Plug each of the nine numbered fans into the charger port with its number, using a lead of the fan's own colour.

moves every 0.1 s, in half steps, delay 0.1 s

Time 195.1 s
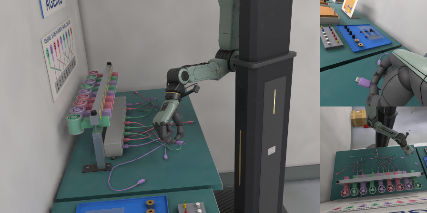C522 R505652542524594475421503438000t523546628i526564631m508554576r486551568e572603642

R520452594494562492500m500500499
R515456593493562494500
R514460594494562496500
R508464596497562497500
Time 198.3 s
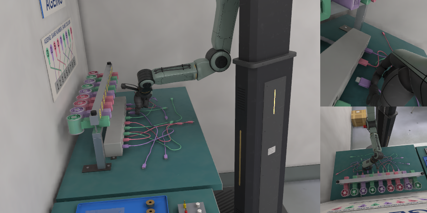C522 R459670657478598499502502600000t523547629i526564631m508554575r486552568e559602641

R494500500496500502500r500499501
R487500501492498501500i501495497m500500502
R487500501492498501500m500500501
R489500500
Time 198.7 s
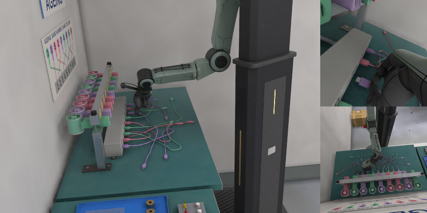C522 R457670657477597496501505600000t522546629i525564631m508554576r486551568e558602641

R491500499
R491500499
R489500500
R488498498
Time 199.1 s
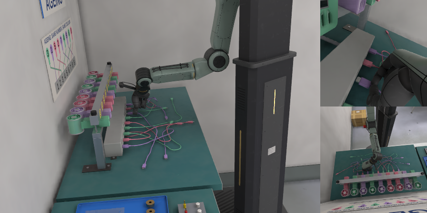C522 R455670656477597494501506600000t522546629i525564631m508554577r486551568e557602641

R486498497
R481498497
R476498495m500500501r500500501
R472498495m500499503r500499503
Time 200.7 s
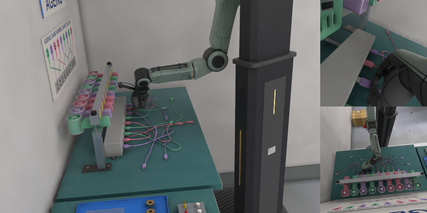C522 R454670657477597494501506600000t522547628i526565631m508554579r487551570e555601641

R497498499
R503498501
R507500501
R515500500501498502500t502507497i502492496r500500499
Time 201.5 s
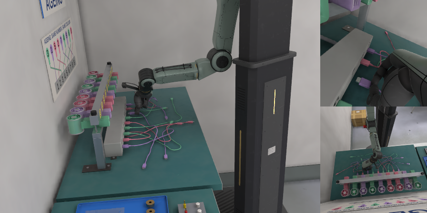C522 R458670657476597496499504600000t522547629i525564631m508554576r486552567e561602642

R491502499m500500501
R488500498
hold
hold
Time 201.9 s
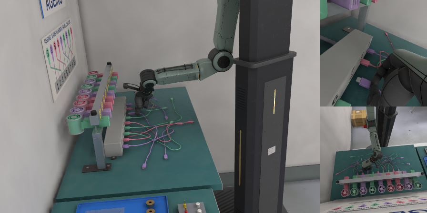C522 R458670657474597497498503600000t522547629i525564631m508554577r486552568e561602642

hold
R491498499497500499500
R482494499497500497500
R482496499498500496500
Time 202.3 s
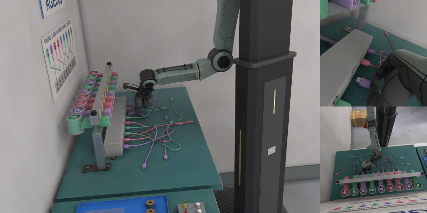C522 R457670657475597496498503600000t522547629i525564631m508554577r486552568e561602641

R487498499
R491498499
R491498499
R484500498
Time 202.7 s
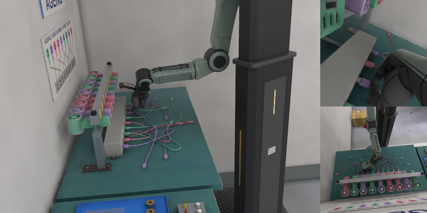C522 R454670656476597495498504600000t522547629i525564631m508554577r486552568e557602641

R481500497t501505498i501494497m500500499
R479498496t502506497i502493496r500500499
R478498494t502507497i502492496
R478496494t502508496i502491495
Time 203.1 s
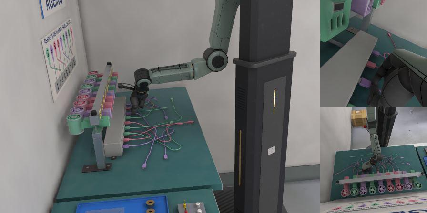C522 R453670656477597496498504600000t521547628i525565631m508554576r486552568e555601641

R485498495t502509496i502490495
R490498498i501490494
R497498499
R498498501
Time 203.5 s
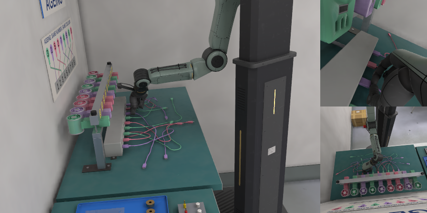C522 R452670656476597496498504600000t523547629i526565631m508554576r486552567e554601641

R503500503
hold
Rt502507496i502491495
Rt502508496
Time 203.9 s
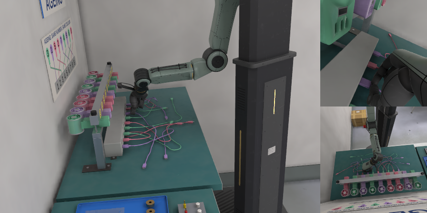C522 R452670656476597495498504600000t522547629i525564631m508554576r486552567e555601641

Rt502509495i502490494
hold
Rt501505497i501495496m500500503r500499503
Rt501498499i500503498m500498508r500497507
Rt500494500i499508499m500499508r500498508
Rt500493501i499509500r500499507
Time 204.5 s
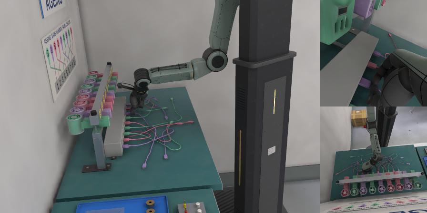C522 R452670656476597495498504600000t522547628i525565631m508553579r487550570e555601641

Rt500494501m500500503r500499506
Rt500497500i500502500m500500503
Rt500499500m499500505
Rr500500501
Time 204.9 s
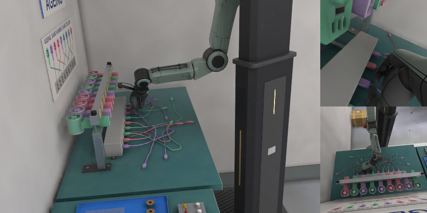C522 R453670656476597495498504600004t522540629i524573631m508552585r487548579e555601641

R503492501
R507482501m500500501
R513472505
R516466517500502500500
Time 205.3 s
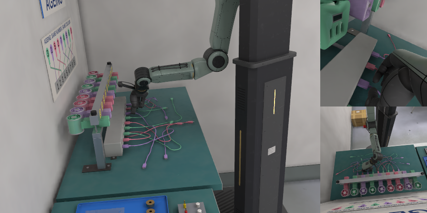C522 R453668656476597495498504600004t522539629i524573630m507552589r487548580e556602641

R513472542500510500500
R507482569500520500500
R501490591500526500500
R499496600500530500500
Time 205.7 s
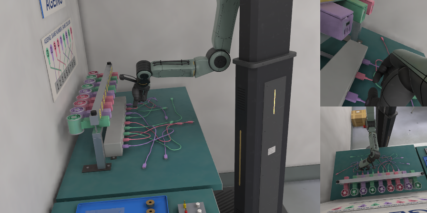C522 R456662665475597497505504600004t522539629i524573630m508552589r487548580e558602642

R498498603501532502500
R495498602503530501500
R496500604503530501500
R496500604503530501500
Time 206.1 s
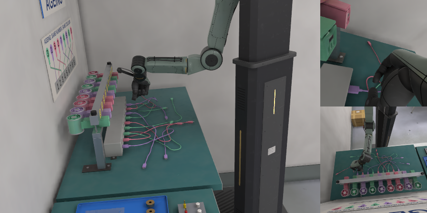C522 R455661688475597502528505596004t522539629i524573630m508552589r487548580e550600646

R494500604503530501500
R494500604503530501500
R495500602502530499500
R495502602502530499500
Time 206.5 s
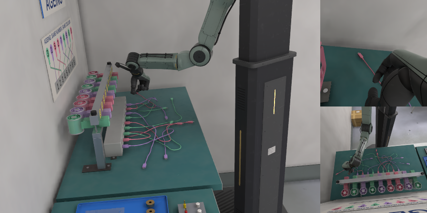C522 R454662711475596508548505587004t522539629i524573630m508552589r487548580e539597654

R495504596503528501500
R495506587503524501500
R497512571502518499500
R497520555502512499500
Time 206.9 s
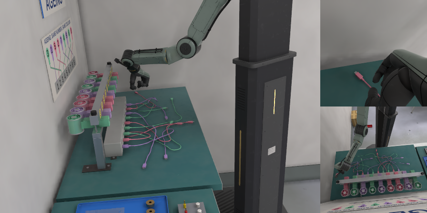C522 R453663732477596514565505576004t522539629i524573630m508552589r487548580e526589665

R498526531
R500526511
R500518500
hold
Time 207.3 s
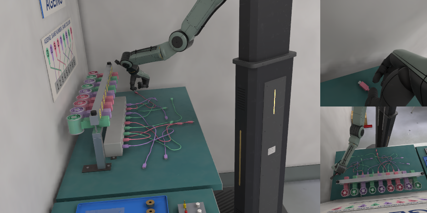C522 R453668740478596515569504572004t522539629i524573630m508552589r487548580e519583671

hold
hold
R500514500500502500500
R500528500
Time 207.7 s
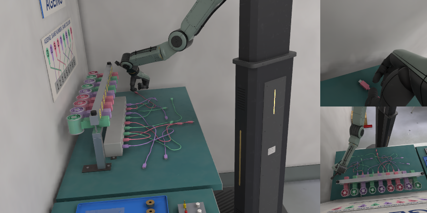C522 R452669740478596516569504572004t522539629i524573630m508552589r487548580e518582671

R498528501
R498520501
R500514500
R502510499
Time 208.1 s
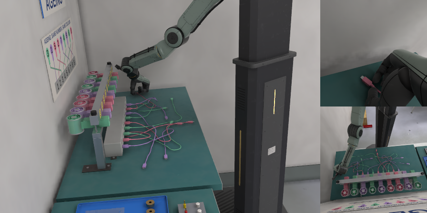C522 R452675740478596516570504571004t522539629i524573630m508552589r487548580e514578673

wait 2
Rt500501500i500499501
Rt500504500i500496501
hold
Rt500504500i500495500
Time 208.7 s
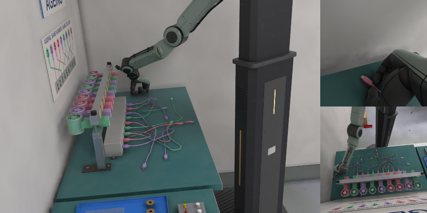C522 R452675741478596516570504571003t522541629i524572630m508552589r487548580e513577674

R501506497t500503500i501495500
Rt500503500
Rt500498500i500501500
R502504499t500502499i500498499m500500499r500500499
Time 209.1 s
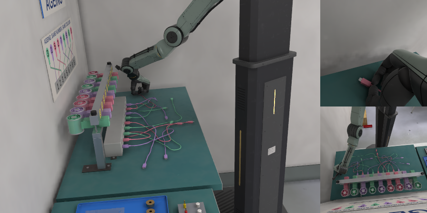C522 R452675741478596516570504571000t523545628i525566630m508552589r487548580e513578673

R502498499t500503498i500496498m500500497r500500497
R502490499m500500496r500500496
R500484500t500502499i500498499m500500496
R500480500t500503499i500497499m500500496r500500497
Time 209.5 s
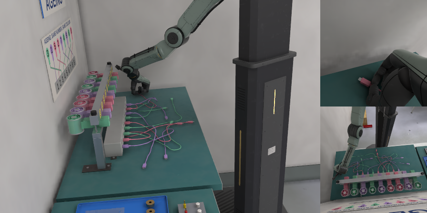C522 R452675740478596516570504571000t523546627i525565630m508552587r487548577e515579673

R502480499t500502499i500498499m500500496r500500497
R502482499m500500496r500500497
R500488500m500500496r500501497
Rr500501497
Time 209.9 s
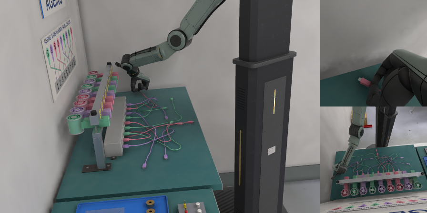C522 R453670740478596516570504571000t523546628i525565630m508552582r487548573e518582671

Rm500501498
Rm500501498r500501498
hold
hold
R499480498
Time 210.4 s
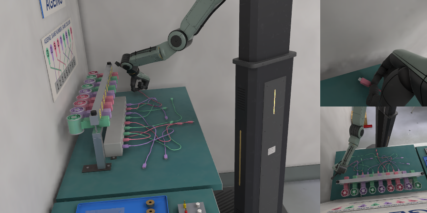C522 R453670740478596516570504571000t523546628i525565630m508553578r487550570e518582671

R500458496500498500500
R504454483500490500500t500503499i500497499r500501499
R505458472500482500500t500504499m500500499
R507458465500476500500t500505498i501495498r500501499
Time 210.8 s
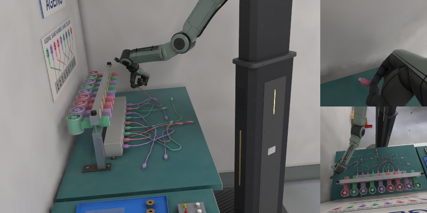C522 R453663739478596515568504574000t523546628i525565630m508553578r487550569e523586668

R506458458500472500500i501495497m500501499r500501499
R508458453500466500500t501506497i502494496m500501499
R509458449499464498500t501507497i502493496
R509458449499464498500
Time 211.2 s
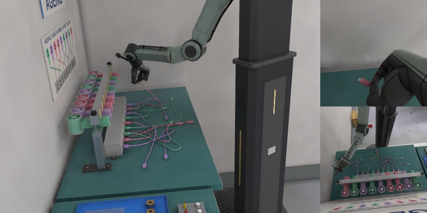C522 R454653730475596510550504586000t523546628i525565630m508554576r486552568e535594661

R506458448500462500500
R505458446500462500500
R505458446500462500500
R505456446500462500500
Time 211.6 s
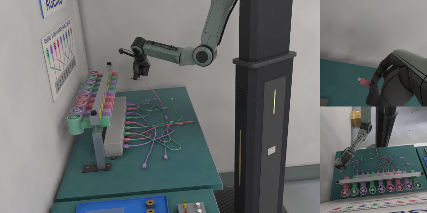C522 R456644718474596503525504597000t523547628i526565630m508554576r486552568e547599654

R500456444499462498500
R493460447499466498500
R476472458500476500500
R459484470498486501500
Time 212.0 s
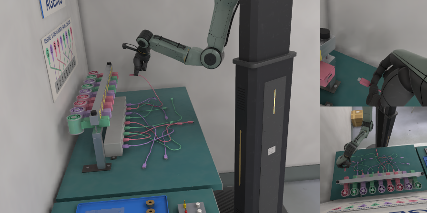C522 R456634705475597497498503600000t523547628i526565630m508554576r486552568e554601650

R456492484t501506497i500493496r500500499
R465500493t500503499i499496498
R482500499500500500500r500499500
R496500502m500499501r500499501
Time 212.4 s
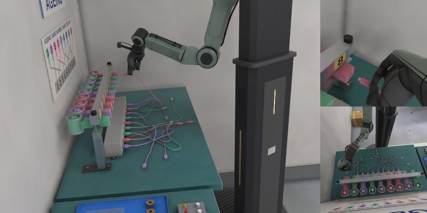C522 R447632701475597495491503600000t523547628i525565630m508554576r487552567e548600651

Ri501497498
Rr500500501
R497498499501500497500
R490496498504504483500
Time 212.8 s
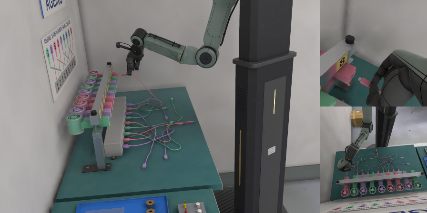C522 R447632701475597495491503600000t523547629i525565630m508553577r487551568e548599651

R484494498506508474500
R484494498505508481500i500496498
R488498498t501504498
R491500499501500497500i501495497m500501499r500500499
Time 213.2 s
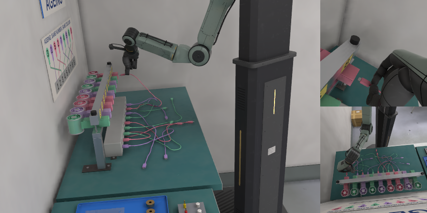C522 R445631701488599499496501600000t523547629i525565630m508553577r487551569e539596652

R492498501t501503499i501497498
R491498499m500501500
R488500498m500500501r500500501
R485500495503500501500i500496498
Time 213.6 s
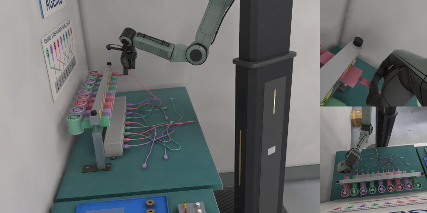C522 R443631701489599499496500600000t523547629i525565631m508554576r487551568e536596652

R482500494507500501500t501503498i501495497
R477500492513498501500t501504498i501494497m500500499r500500499
R475500491516498502500t501505497i501493496
R475500491512498503500t501506497
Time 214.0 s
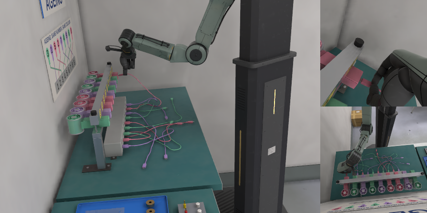C522 R443631701489599505497495600000t522547628i525566631m508554577r486551569e535595651

R475502491i502491496
R482502494496498500500t501506497
R490502498489496500500
R491502499487498499500
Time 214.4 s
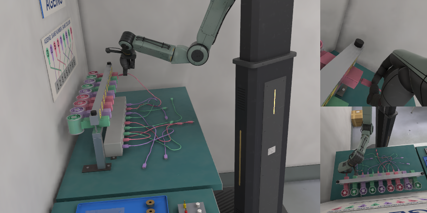C522 R443631701488599509497491600000t522548628i525566631m508554576r487551568e536596650

R493502499491498499500
R493500499496498500500
R493500499
hold
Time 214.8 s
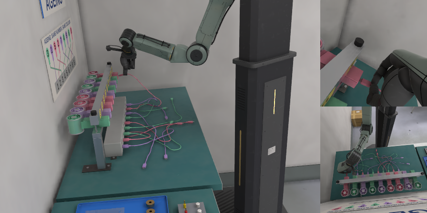C522 R443631701488599502496498600000t523548628i525566631m508554576r487551568e536596652

hold
R497500497
R501500497
R506500500
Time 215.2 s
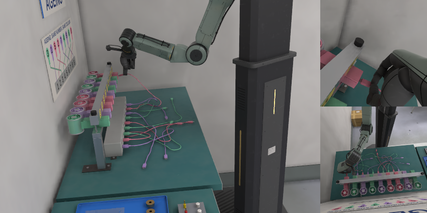C522 R443631701489599502496498600000t523547629i525565631m508554576r487551568e536596652

R512500502500500500500i501493496r500501500
R516500502499504509500t500504498i500495498m500500499
R520502500500508515500t500503498i500496498m501500500
R522504500501510517500m500500501r500499501
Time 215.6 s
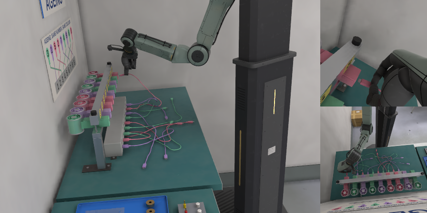C522 R445632701486599502497498600000t523547629i525565631m508554576r487552567e539597651

R519504499501510517500
R504502498500508511500
R491500499
R489502500500500500500
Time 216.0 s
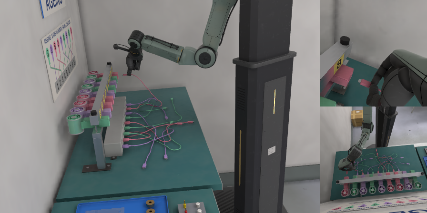C522 R447632701475597503504498600000t522547629i525565631m508554577r487551568e546599650

hold
hold
hold
hold
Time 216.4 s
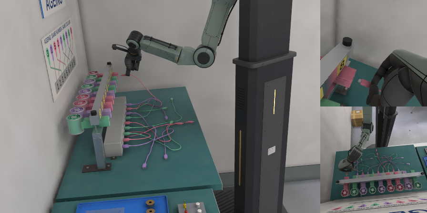C522 R446632701475597503504498600000t522547629i525565631m508554577r487551568e545599650

R501500502494498500500
R501500502487496501500
R501498502486496502500
R501496502483496501500
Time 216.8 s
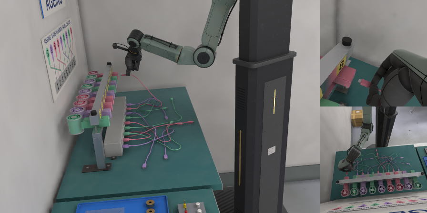C522 R446632701475597498503503600000t522547629i525565631m508554577r487551568e545599651

R502498504483496501500
R500498504485496500500
R502500504485496500500
R501498502486496502500
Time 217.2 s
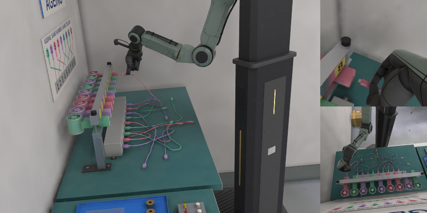C522 R446632701474596486500515599000t522547629i525565631m508554577r487551568e544598653

R501498502492498501500
R498498501
hold
hold
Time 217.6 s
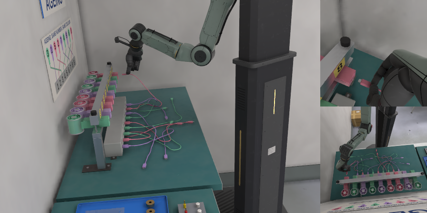C522 R446631701474594479498521598000t522547629i525565631m508554577r487551568e543598655

hold
R494502496527498502500
R491502493550498505500
R490500491538498503500t500504498m500499501
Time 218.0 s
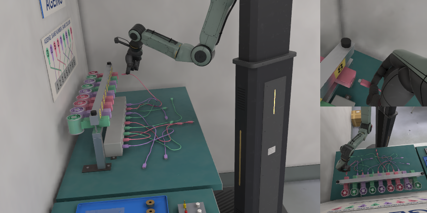C522 R445632701474596486498514599000t522547629i525565631m508554577r487551568e544598653

R491498493t500505497i501495497
R489500500503500501500t500504498i501496498m500500499
R490502502m500500499
R489500500
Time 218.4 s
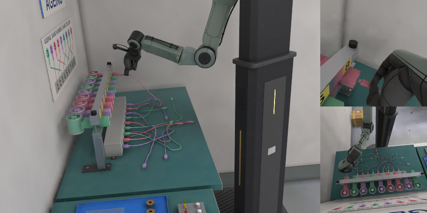C522 R443632701472596502497497600000t522547629i525565631m508553577r487551568e546599650

R490498496m500500501
R487498495504500500500t501505497
R482500494509500501500i501494497m500501500
R478500494512500502500t501506497r500501499
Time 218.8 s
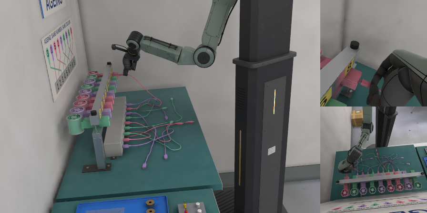C522 R442632701472596504497495600000t522547629i525565631m508554577r487551568e544599650

R477498492514498503500t501507496i501493496m500500499
R482500494512498502500t501508496i502492496
R485500495507498501500i502491495m500500499
R490500498497500499500
